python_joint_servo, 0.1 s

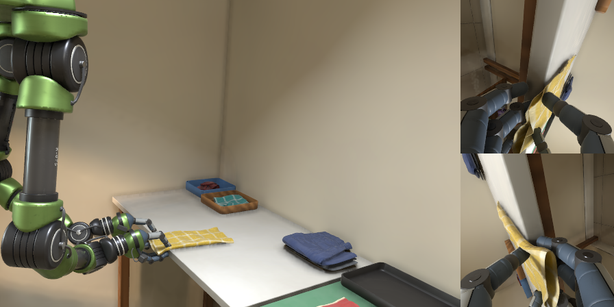R joints -54 -19 85 -121 -66 -44, 438 -39 797, 91 10 -41, -42 14 -90, 9, tips 0 -17 146, 12 8 147, -12 9 147. L joints -38 -24 89 -145 -47 -21, 441 50 800, 86 -31 -41, 45 7 89, 10, tips 0 14 146, 12 -19 146, -12 -6 147. Torso joints 623. Base. Camera -96 -1167 1376, 55 81 -20, 83 -55 6
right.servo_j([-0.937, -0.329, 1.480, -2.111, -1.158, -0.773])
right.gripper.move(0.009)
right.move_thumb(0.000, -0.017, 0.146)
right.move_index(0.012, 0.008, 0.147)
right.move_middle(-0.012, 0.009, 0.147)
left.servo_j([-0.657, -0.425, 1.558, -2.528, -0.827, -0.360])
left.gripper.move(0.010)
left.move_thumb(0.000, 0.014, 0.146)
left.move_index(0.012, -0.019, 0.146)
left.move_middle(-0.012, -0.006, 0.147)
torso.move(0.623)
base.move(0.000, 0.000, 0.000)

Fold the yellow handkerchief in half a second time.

right.servo_j([-0.935, -0.329, 1.479, -2.111, -1.156, -0.772])
right.gripper.move(0.000)
right.move_thumb(0.000, -0.015, 0.145)
right.move_index(0.012, 0.002, 0.147)
right.move_middle(-0.012, 0.004, 0.147)
left.servo_j([-0.656, -0.424, 1.557, -2.529, -0.826, -0.360])
left.gripper.move(0.002)
left.move_thumb(0.000, 0.008, 0.143)
left.move_index(0.012, -0.016, 0.145)
left.move_middle(-0.012, 0.000, 0.145)
